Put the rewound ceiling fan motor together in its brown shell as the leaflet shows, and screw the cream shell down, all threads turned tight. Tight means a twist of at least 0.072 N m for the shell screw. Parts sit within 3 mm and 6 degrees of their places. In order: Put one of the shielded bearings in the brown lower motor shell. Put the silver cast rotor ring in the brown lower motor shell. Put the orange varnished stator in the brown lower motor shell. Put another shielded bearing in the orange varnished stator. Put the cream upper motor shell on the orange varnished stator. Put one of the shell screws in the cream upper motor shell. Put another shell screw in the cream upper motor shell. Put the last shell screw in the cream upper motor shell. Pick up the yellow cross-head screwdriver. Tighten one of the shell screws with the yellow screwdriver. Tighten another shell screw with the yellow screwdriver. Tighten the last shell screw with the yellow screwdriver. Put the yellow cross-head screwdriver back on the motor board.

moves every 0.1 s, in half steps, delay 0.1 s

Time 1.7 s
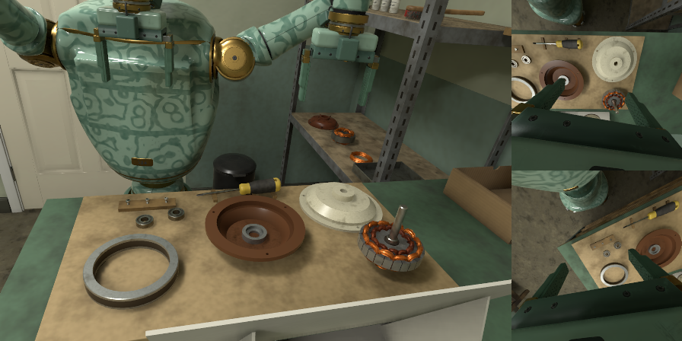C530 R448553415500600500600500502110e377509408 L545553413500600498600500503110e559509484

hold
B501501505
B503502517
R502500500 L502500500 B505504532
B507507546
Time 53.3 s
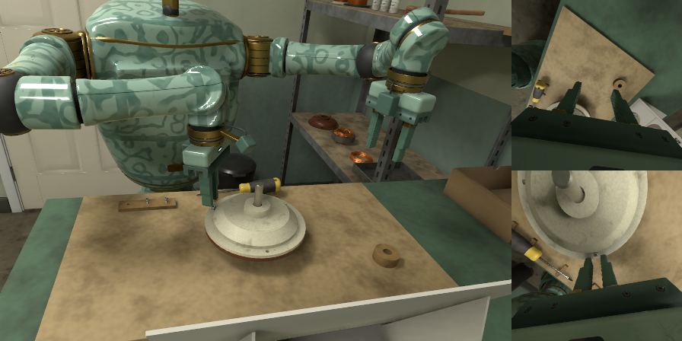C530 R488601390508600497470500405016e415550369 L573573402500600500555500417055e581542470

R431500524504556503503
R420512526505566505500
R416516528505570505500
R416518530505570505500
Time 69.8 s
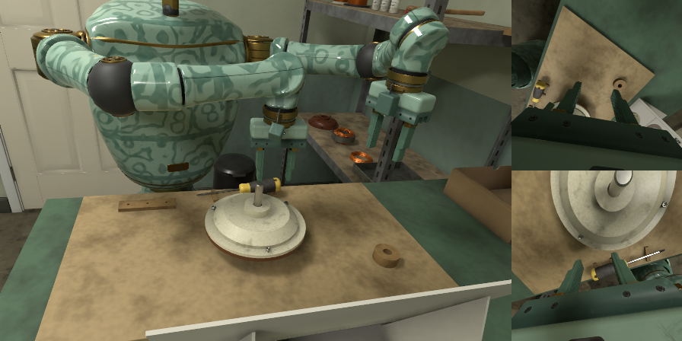C530 R519597409503600500403503476056e449546386 L573573402500600500555500417055e581542470

R473500524497424504500e493490495
R475502524500424502500e493494495
R475506524500424502500e493494495
R475510524500424502500
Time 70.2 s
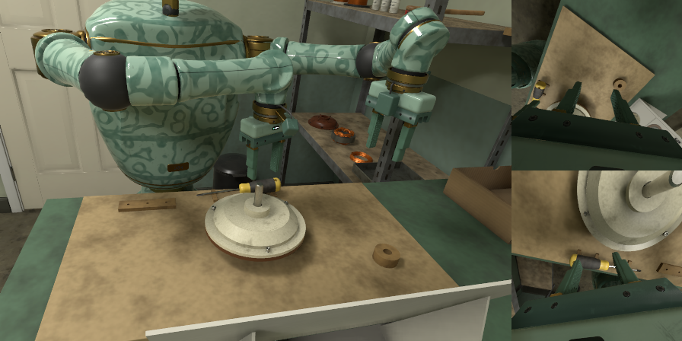C530 R514597413502600500428501431056e447544385 L573573402500600500555500417055e581542470

R475510524500424502500
R476512522500424502500
R478514520500426502500
R483520517500432502500
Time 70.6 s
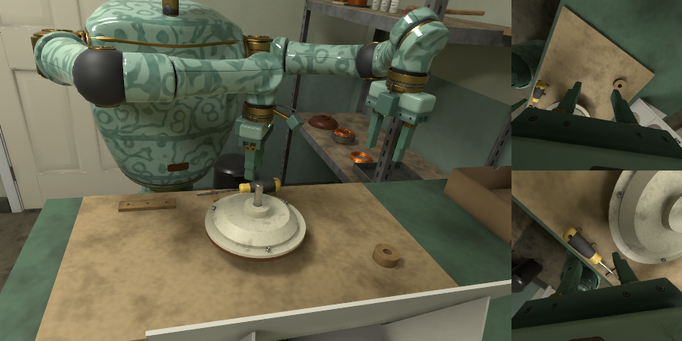C530 R508601419501600500486500401056e446542384 L573573402500600500555500417055e581542470

R488526512500442502500
R493524507500466500500
R497520504500486500500
R500510500500496500500
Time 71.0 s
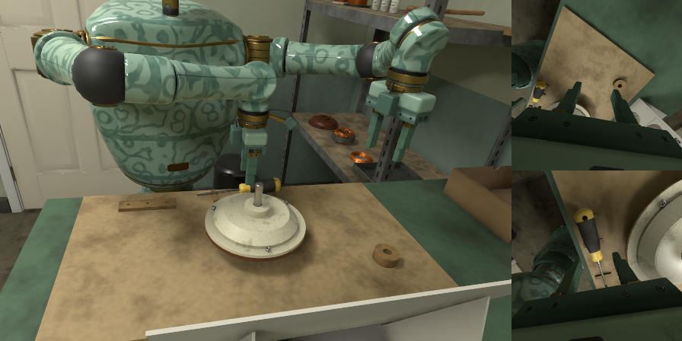C530 R506605421500600500521500402056e446543384 L573573402500600500555500417055e581542470

R500502500
hold
hold
R498506502
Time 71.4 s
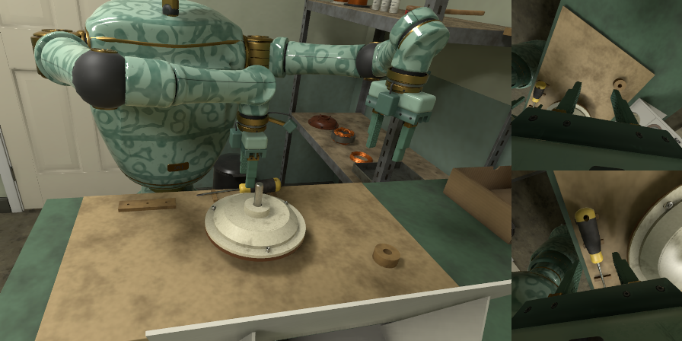C530 R506607421500600500522500403056e446543384 L573573402500600500555500417055e581542470

R498514502
R500526502
R499534504
R497530504
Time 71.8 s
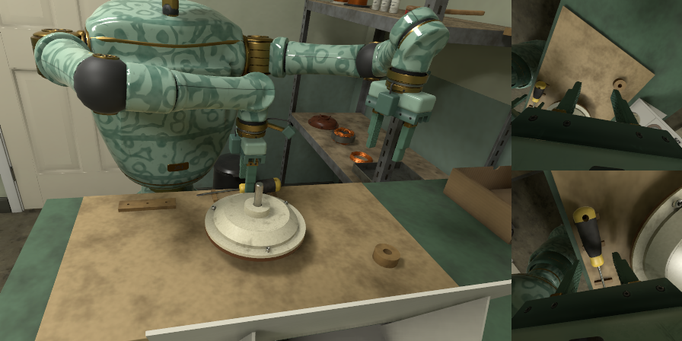C530 R506612422500600500522500403056e446547384 L573573402500600500555500417055e581542470

R498524502
R500514500
R500506500500500500460
R500502500502500500460
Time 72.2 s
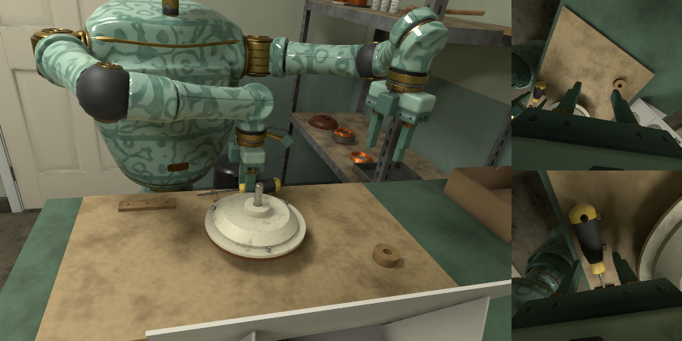C530 R506616422500600500522500402051e446549384 L573573402500600500555500417055e581542470

R498500502500500500460
R498500502500500500473
hold
hold
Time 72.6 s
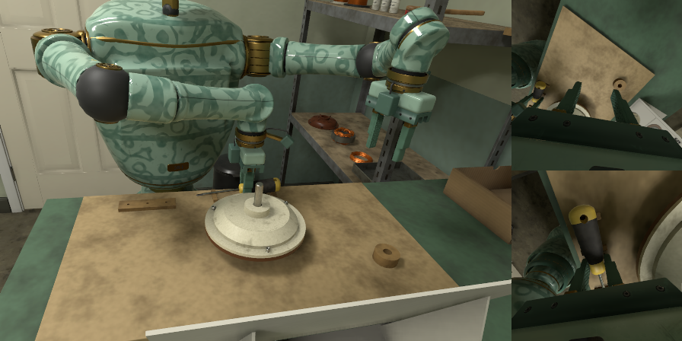C530 R506616422500600500522500403027e446549384 L573573402500600500555500417055e581542470

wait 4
R500492500
R500480500 L496498501
R502458502503496492500 L483490505497500504500
R502438502509492483500e471486479 L466482510494500509500
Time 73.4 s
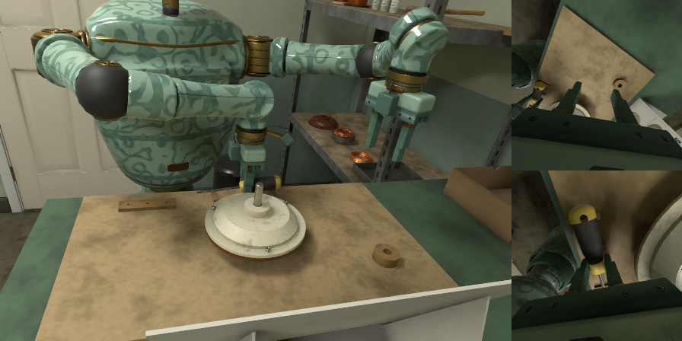C530 R506613422501600501523501403027e446548384 L572572402499600500555500417055e581542470

R500424500514486476500e449494465 L440470516489500514500
R495418493520482469500 L417460522487500518500
R485422481520482465500 L408454524486500522500
R475428467521482463500 L404452526486500524500
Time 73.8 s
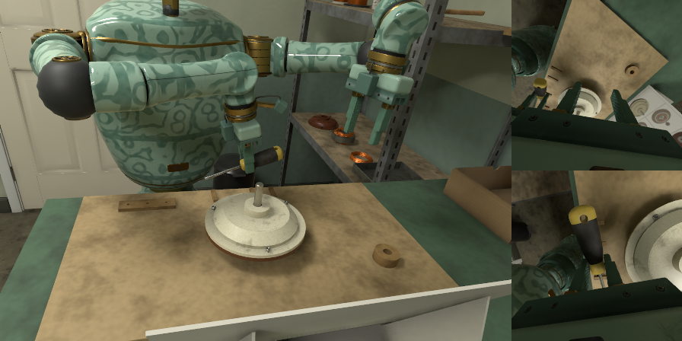C530 R505594420524596515536506407027e431546374 L556564406486598490555499417055e582540475

R469430460519482463500 L402452525486500524500
R467432460517482460500 L402450525486500524500
R467432460515484460500 L402450525485500526500
R470434462515486464500 L404450526485500526500
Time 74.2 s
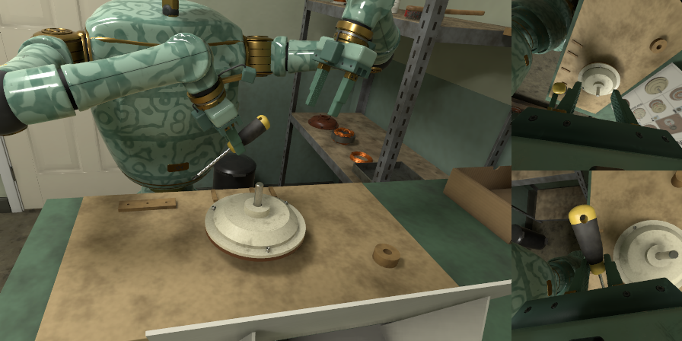C530 R498581412545584529548504412027e413551368 L537555411472594480555499417055e583538478

R477448469511488472500 L406450526486500524500
R485466479507492481500 L407456522486502524500
R494484491504496491500 L413476511486502524500
L423500499486500524500
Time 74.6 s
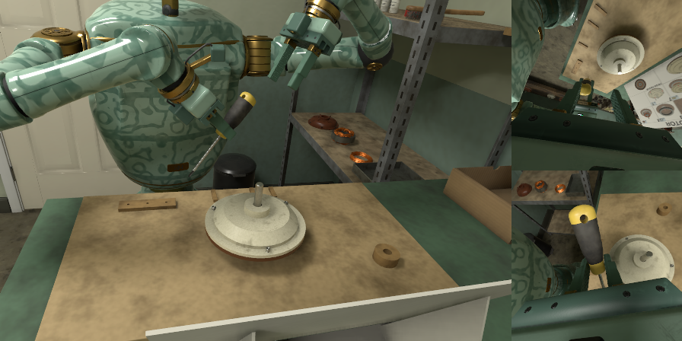C530 R494571406558572538555500417027e397557367 L514546416454584469555499417055e582537478

R500500502 L446516493488500520500
L467522490492502513500
L485514493
L494504497
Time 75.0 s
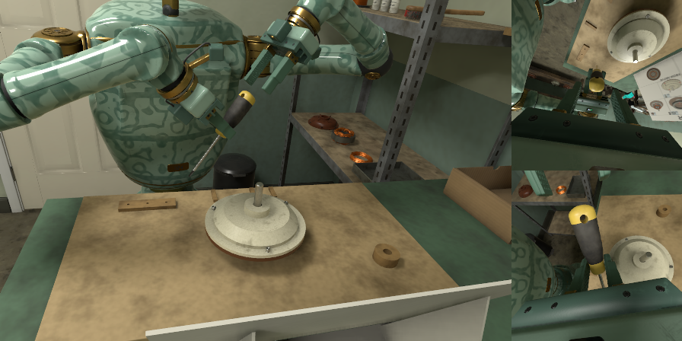C530 R494571406558572538555500417027e397557367 L506549415447577465555500416055e583542476

L498500500500500502500
hold
hold
L492508497
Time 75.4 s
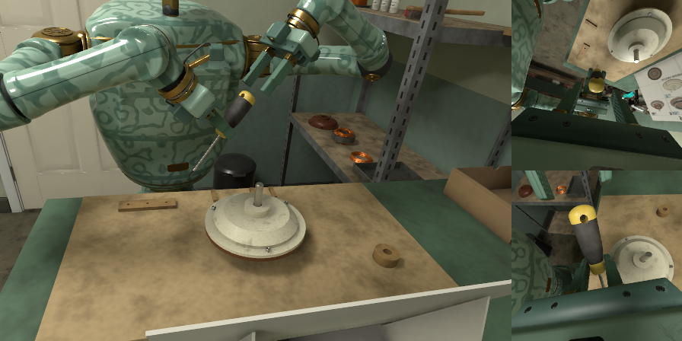C530 R494571406558572538555500417027e397557367 L506549414446576465555500416055e583543476

L483520491
L475534483502498498500
L467544478
L463550477
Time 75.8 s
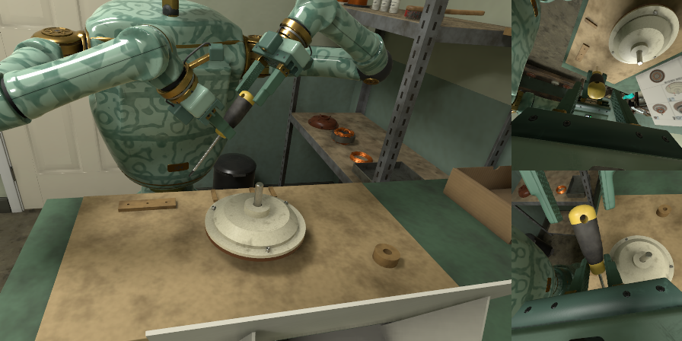C530 R494571406558572538555500417027e397557367 L501557411447577465556501417055e581545471

L465548480
L474534485
L485518491500500500460
L492508497500500500460
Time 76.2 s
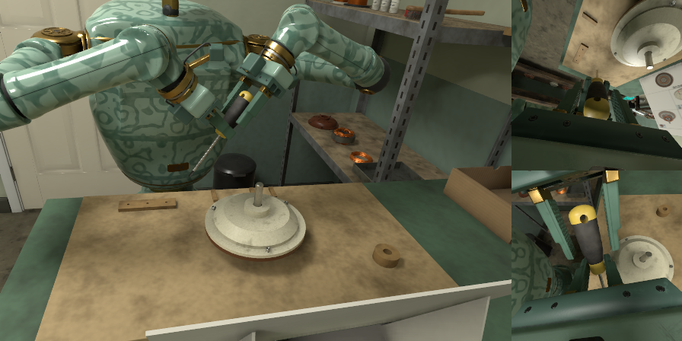C530 R494571406558572538555500417027e397557367 L495565407447577466555501417046e579549465

L498502500498500500460
L500500502498500500490
L500500502500500500490
L498500500500500500490
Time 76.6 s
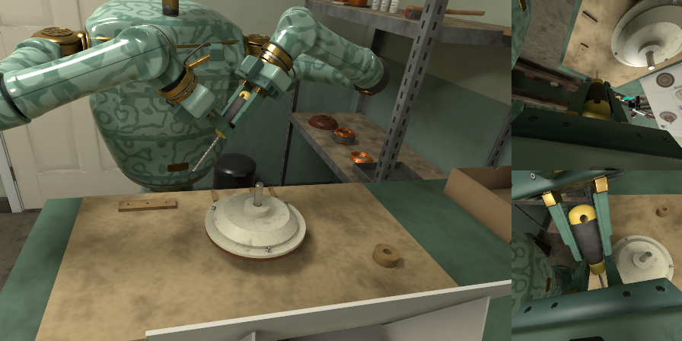C530 R494571406558572538555500417027e397557367 L495565407447577465555501417033e579550465

hold
hold
hold
R500498502500500500524
hold
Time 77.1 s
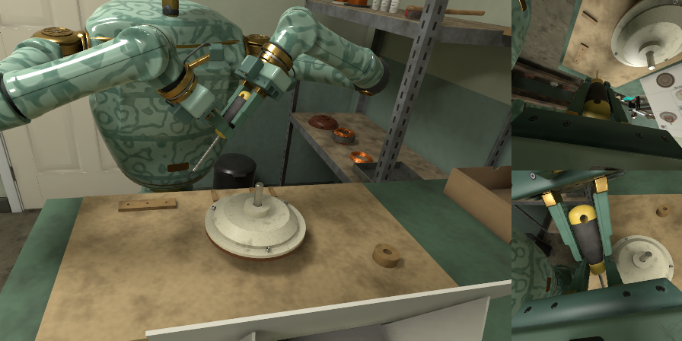C530 R494571406558572538555500417027e397557367 L495565407447577465555501417033e579550465

hold
hold
R494494497 L500498502
R487484492
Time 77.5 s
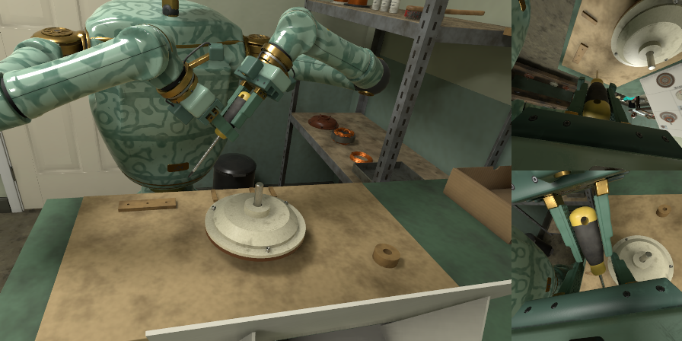C530 R494571406558572538555500417051e397557367 L495565407447577465555501417033e579550465

R474470485
R457458480
R436460481 L504498501506492501500
R419472486 L513496498516480503500
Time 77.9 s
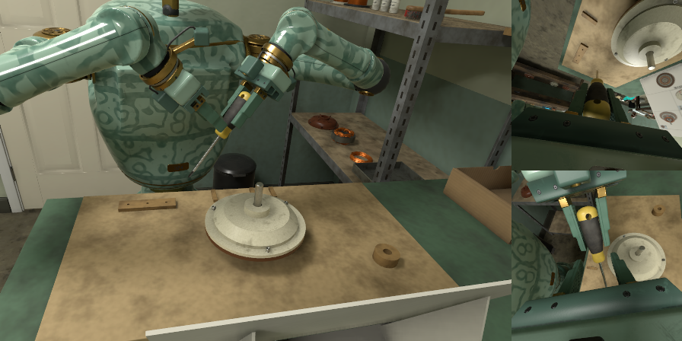C530 R486564402558572538555500417051e392554367 L495565407447577465556501417033e579550465

R408484494 L525494496532460506500
R401492497502500500500 L540492495549436509500
R399494498 L548490492555420508500
R399494498 L550492493556412506500
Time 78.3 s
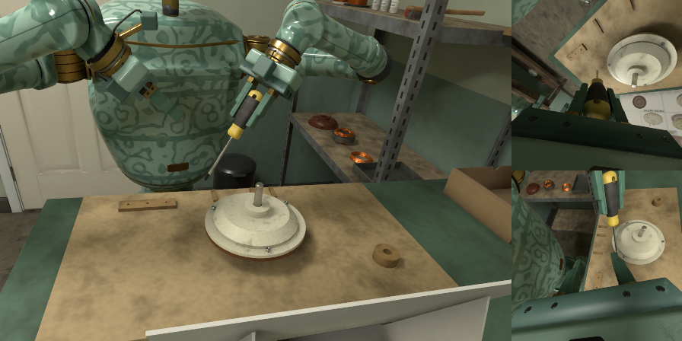C530 R463561401559572538554500416051e367553373 L504564405457586471586528457033e579539466

R415496499 L548492492554410504500
R439498501 L548494490550406503500
R465498500500498500500 L548496490545404500500
R486498501 L550498491541402495500
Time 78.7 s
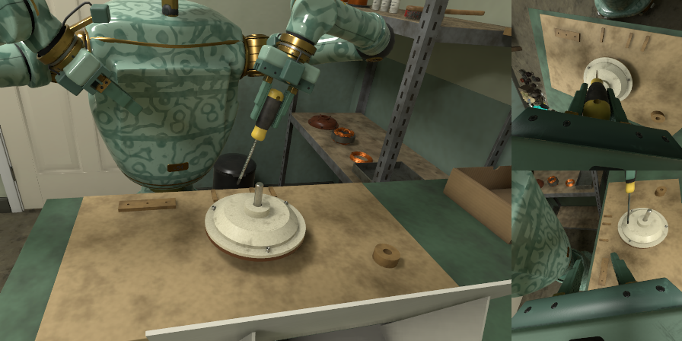C530 R449560400559572538555500416051e354553380 L513563403470593480590534525033e577529467

L549498488538402493500
L547500488532402491500
R500500500 L545506490526400488500
L540514491523398484500
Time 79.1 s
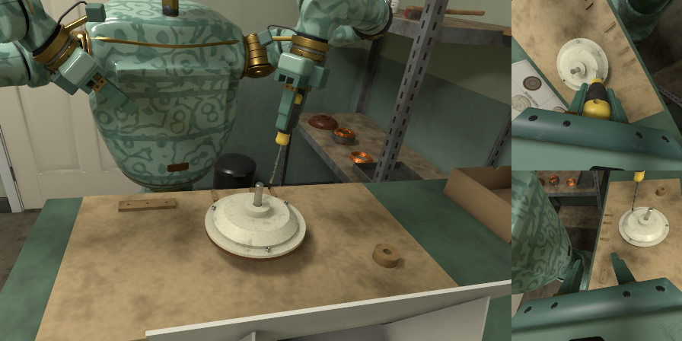C530 R448560401558572538555500417051e352553382 L524563401486599491546514588033e572517466

L528518491519412485500
L516520493512436488500
L507514497506462491500
L502506500
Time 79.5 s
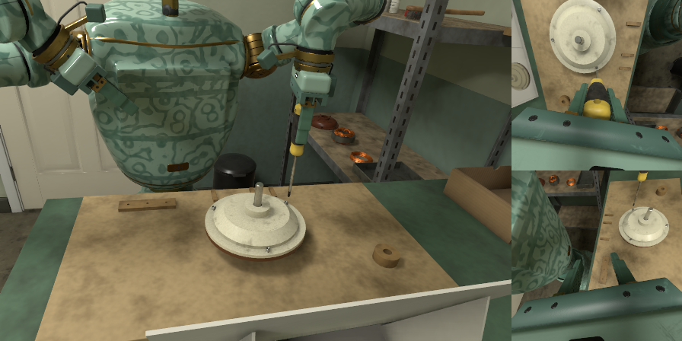C530 R448560400558572538555500417051e352553382 L529568398500600500488500599033e564508462

hold
L498498502
L498498500500500500500
hold
L498500502
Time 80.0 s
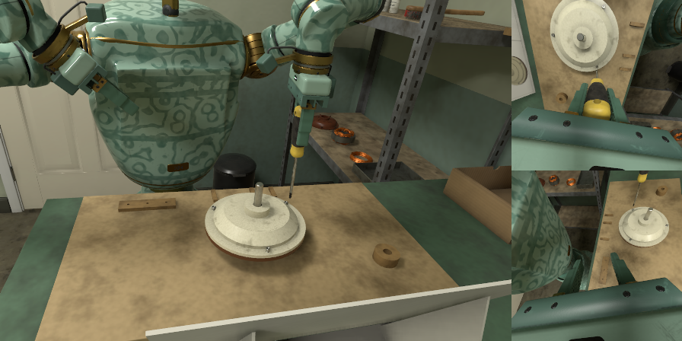C530 R448560400558572538555500417051e352553382 L529568398500600500487500599033e563508461

L494506501500498500500
L492510499
L492510497500498500500
L494508499500508502500
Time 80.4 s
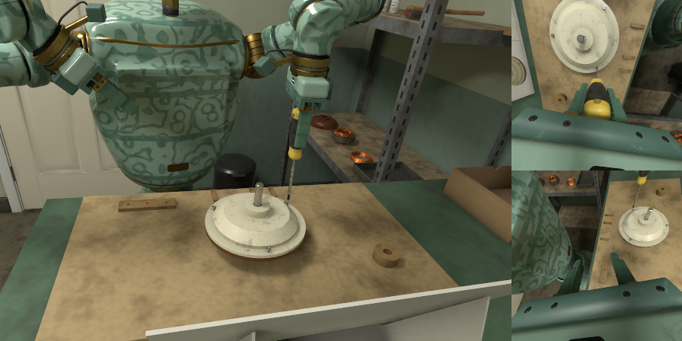C530 R448560400558572538555500417051e352553382 L528570398500600500486500599033e563508460

L496506501500524502500
L498504502500552500500
L498502502500588500500
L498502502500610502500
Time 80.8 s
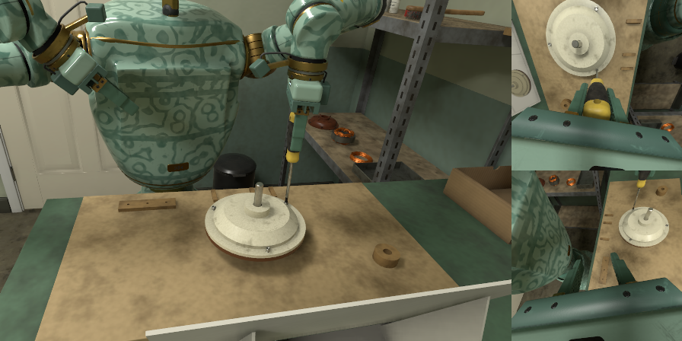C530 R448560401558572538555500417051e352553382 L527571398500600500507500600033e564511460

L500502502502616502500
L500502502500616502500e519550487
L500502502500618502500
L500502502500618502500
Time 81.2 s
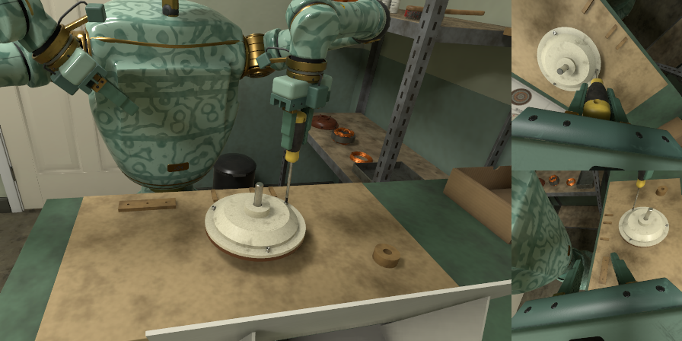C530 R448560400558572538555500417051e352553382 L527571398500600500580500560033e568520457

L500502500500618502500
L500502500500616502500
L500502500500618502500e508552487
L500502502500618502500
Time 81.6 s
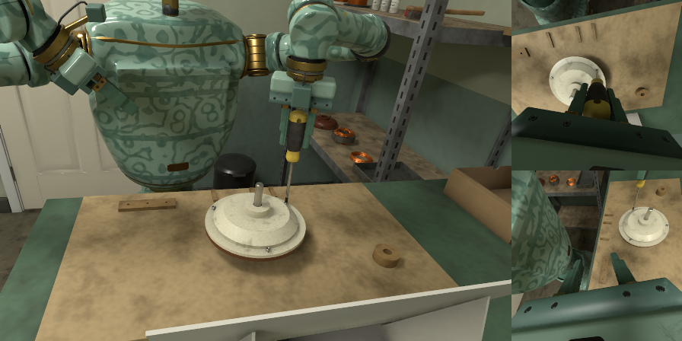C530 R448560401558572538555500417051e352553382 L527571399501600501593500464033e570531454

L500500500499616504500
L500500500499618504500
L500500500498618502500e503522496
L498500500498618502500e502508500
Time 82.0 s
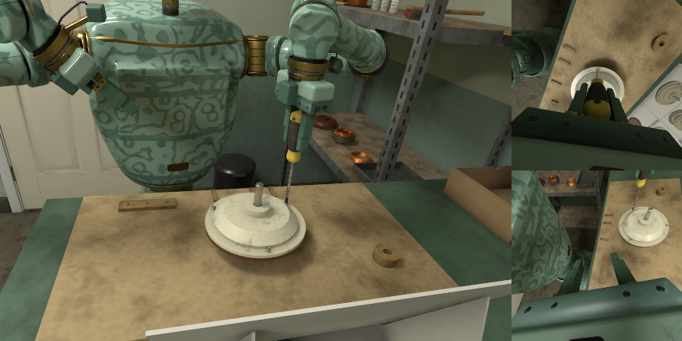C530 R449560401558572538555500417051e352553382 L528571399500600501540501408033e571538452

L498500500500616502500e502502502
L498500500500616502500e500502500
L498500500499618504500e502508500
L498500498499618504500e502506500
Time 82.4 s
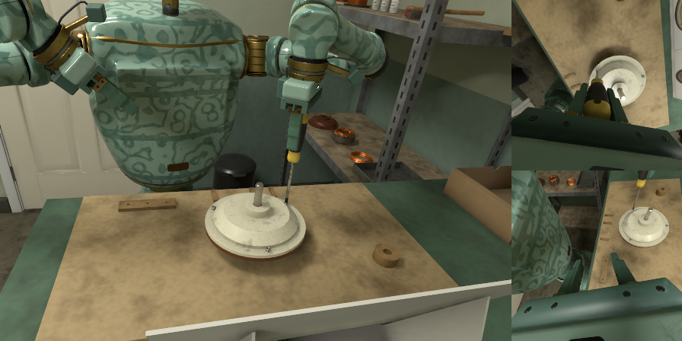C530 R448560401558572538555500417051e352553382 L528571399501600500443501418033e571538452

L498500498500616502500e502500502
L498500500500616502500e500502500
L498500500500618502500e502508500
L498500500499618504500e502506500
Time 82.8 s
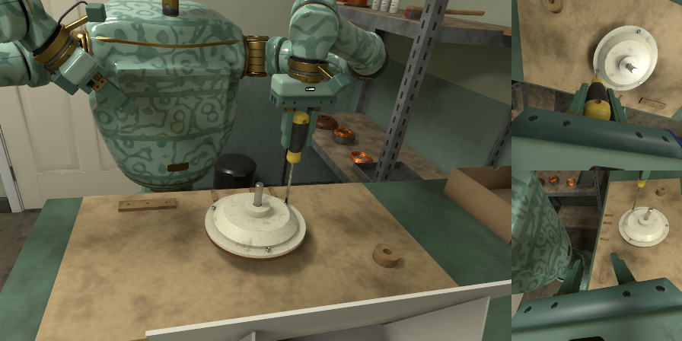C530 R448560401558572538555500417051e352553382 L528571398501600500400501492033e571538451

L498500500500618502500e502500502
L496500499500616502500e500502500
L496500499500616502500
L498500500500602502500
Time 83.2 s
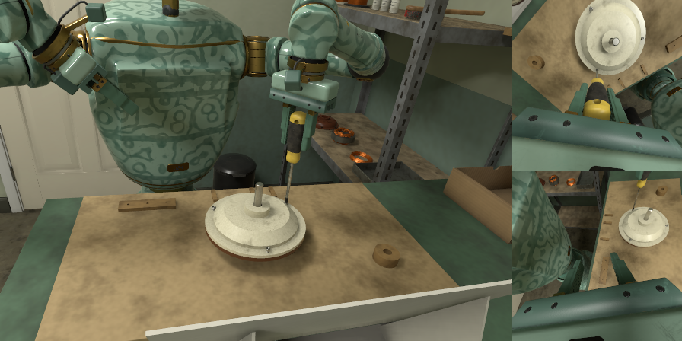C530 R448560401558572538555500417051e352553382 L528571398501600500433501574033e570540451

L498500500500574502500
L498500500500544502500
L498500500500518502500
hold
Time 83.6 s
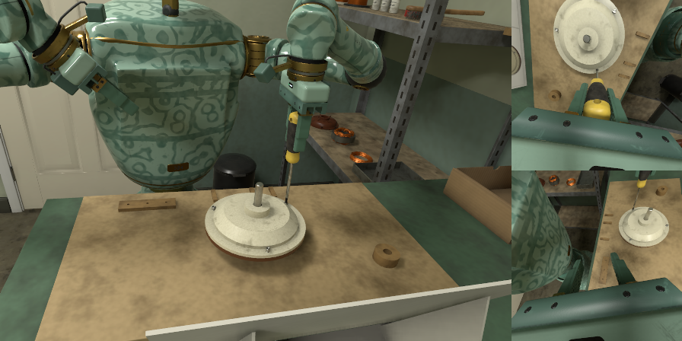C530 R448560401558572538555500417051e352553382 L528571398501600501475500597033e570543449

L498500502498500502500
hold
hold
L500492500500504502500
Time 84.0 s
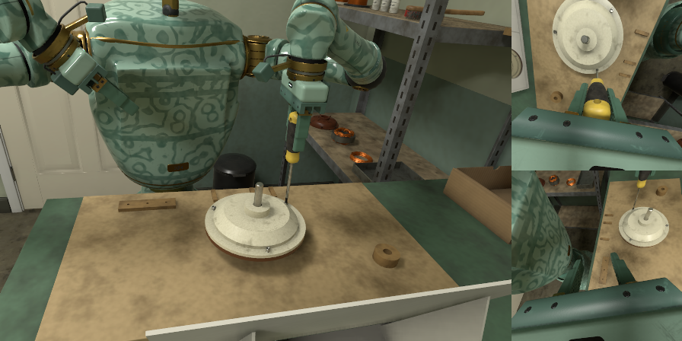C530 R448560401558572538555500417051e352553382 L527571398501600500476500597033e570543449

L502486500500498502500
L502488502500456502500
L502494502500412500500
L502496502498392500500
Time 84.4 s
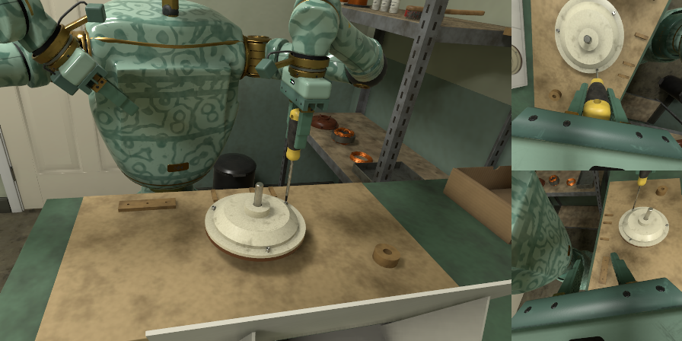C530 R448560401558572538555500417051e352553382 L528569398500600500455500589033e570539451

L500498502498390500500
L500498502500390500500
L502498502500388500500
L502498502500388500500
